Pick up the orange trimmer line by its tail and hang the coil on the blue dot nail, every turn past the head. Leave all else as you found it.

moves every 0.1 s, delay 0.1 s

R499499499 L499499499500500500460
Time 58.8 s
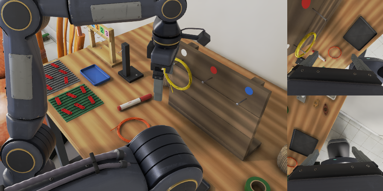C542 R504627297500600500469500405110e432572266 L513623399500600500469500405110e435568394

L494503500500497500460
L487508501500492500460
L480514503500486500500
L475518503500483500500
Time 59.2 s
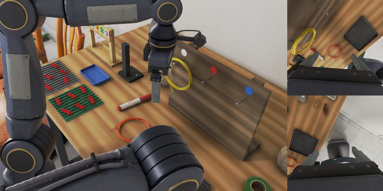C542 R504627297500600500469500405110e432572266 L510626400500600500477500403102e433568394

L472520503500481500460
L472519503500481500460
L472520503500480500460
L472521503500480500463
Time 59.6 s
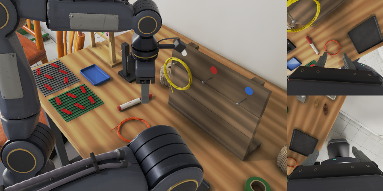C542 R504627297500600500469500405110e432572266 L499635402500600500504500400044e423567394

L473521504500480500500
L474521503500481500500
L475523503500481500500
L476525503500481500500
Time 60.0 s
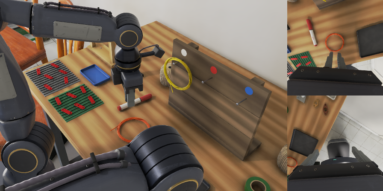C542 R504627297500600500469500405110e432572266 L488644403500600500533500406014e414568392

L477527503500481500500
L478528502500481500500
L481527502500483500500
L486522501501487500500
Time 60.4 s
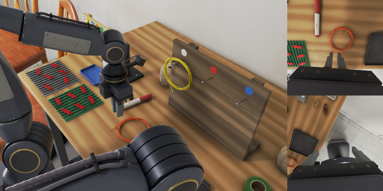C542 R504627297500600500469500405110e432572266 L479656405500600500558500418014e409568389

L491514500501491500500
L495508500500495500500
hold
L498500500
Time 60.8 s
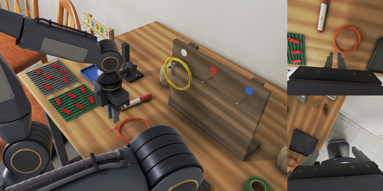C542 R504627297500600500469500405110e432572266 L476662405500600500567500426014e409567388

hold
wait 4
L498499499
hold
hold
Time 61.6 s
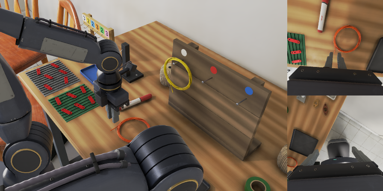C542 R504627297500600500469500405110e432572266 L476662406500600500567500425014e408567388

L499499499
hold
L499500499
L497506498500499499500
L495512496
L494516495
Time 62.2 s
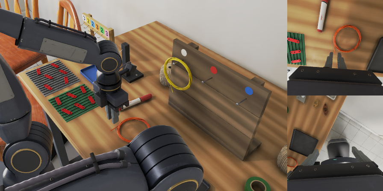C542 R504627297500600500469500405110e432572266 L475663405500600500567500426014e408567388

L495518495
L496516497
L497514498
L498512499
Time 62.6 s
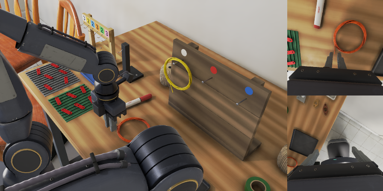C542 R504627297500600500469500405110e432572266 L474670403500600500567500426014e411567388

L499509500
L499505500
hold
hold
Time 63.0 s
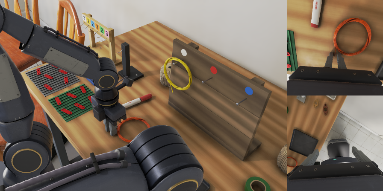C542 R504627297500600500469500405110e432572266 L473675403500600500567500426014e414567389

L499499499500500500486
hold
hold
hold
hold
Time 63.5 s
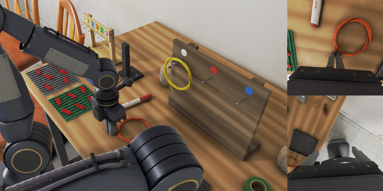C542 R504627297500600500469500405110e432572266 L473675403500600500567500426001e414567389

L499494500
L499485500
L500476499
L501471498
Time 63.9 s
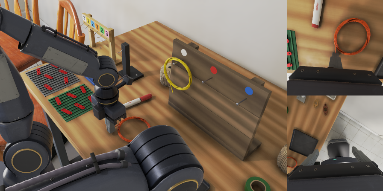C542 R504627297500600500469500405110e432572266 L473672403500600500567500426000e412567388

L503466497500497499500
L506461496500492498500
L510458493500489497500
L513455491500487496500
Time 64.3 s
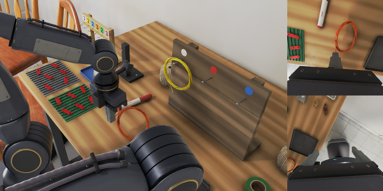C542 R504627297500600500469500405110e432572266 L475658402502600500571499430000e404568387

L515453490499485496500
L517453489499485496500
L521457487499485496500
L526462485500484496500
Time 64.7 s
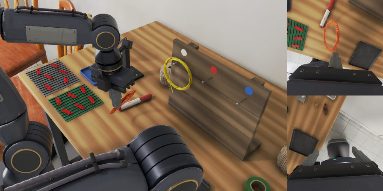C542 R504627297500600500469500405110e432572266 L481639398507600500584494446000e401569385

L530469482499482495500
L532476481499482495500
L535482479499482495500
L539487477500481495500
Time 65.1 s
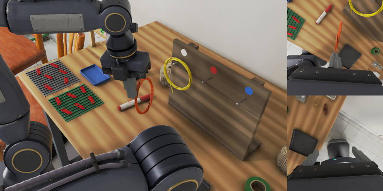C542 R504627297500600500469500405110e432572266 L494625391514599502594488468000e407567386

L542491475500481494500
L543493475499481494500
L543493474499481494500
L542493474499482494500
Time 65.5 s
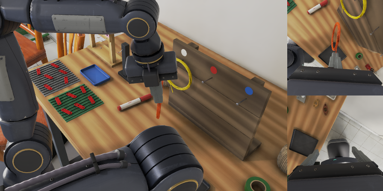C542 R504627297500600500469500405110e432572266 L511621381519598506598481495000e423566391

L542493475500482494500
L542493475500481494500
L542494475499481494500
L541494475499482495500
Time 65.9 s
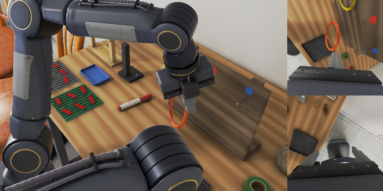C542 R504627297500600500469500405110e432572266 L530618370524596512594474522000e444570395

L538494477500483495500
L534494479500485495500
L527495483500488496500
L519496489500491497500
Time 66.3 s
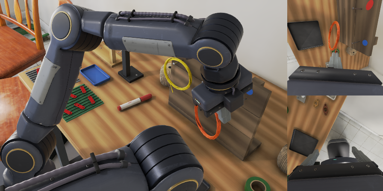C542 R504627297500600500469500405110e432572266 L546616360527595517584468545000e464576389

L512497492500494498500
L506498496500497498500
L502499498
hold
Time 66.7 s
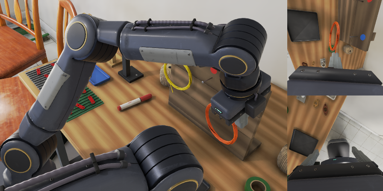C542 R504627297500600500469500405110e432572266 L553615356528594519578466552000e471579384

L499499499
hold
hold
hold
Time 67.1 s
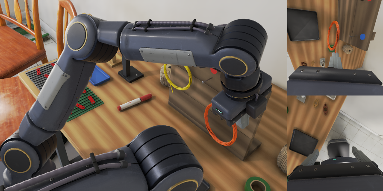C542 R504627297500600500469500405110e432572266 L553615356529594519578465553000e471579384

hold
hold
hold
hold
